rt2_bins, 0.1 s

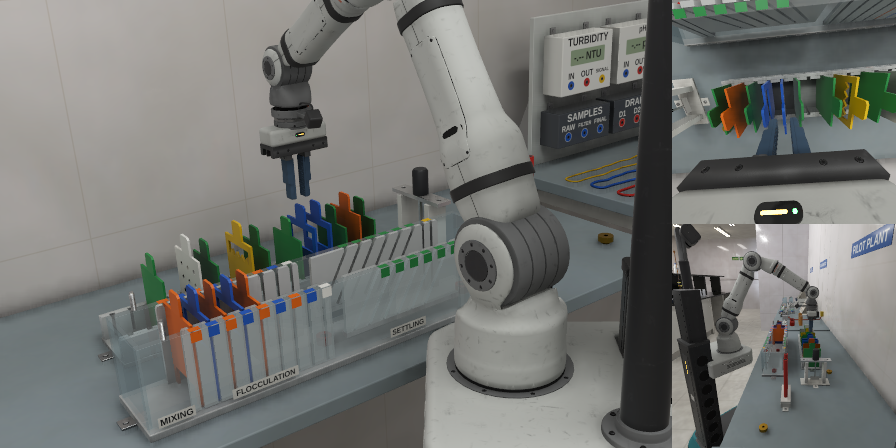R 403 -383 997, 0 1 -100, 76 65 1, 17. Base. Camera 138 931 1422, 14 -93 -35, -99 -13 -7

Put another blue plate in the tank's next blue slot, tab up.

0 128 128 128 128 128 128 215 128 128 128
